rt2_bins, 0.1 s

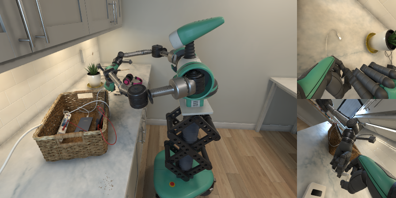R 570 -125 1033, 19 30 -93, 24 91 34, 15, tips 15 26 124, 15 68 125, 7 44 74, -10 40 64, -22 40 59. L 552 -124 1009, -23 -90 -36, -58 -17 80, 0, tips 18 -37 106, 20 -51 108, 6 -44 63, -10 -42 56, -22 -42 51. Base. Camera 236 1007 1494, 4 -88 -47, -100 -5 1

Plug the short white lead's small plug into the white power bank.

0 128 128 128 128 128 128 215 128 128 128 128 128 128 128 128 128 128 128 128 129 127 129 128 128 128 128 128 128 254 128 128 128 128 128 128 128 128 128 128 128 128 128 128 128 128 128 128
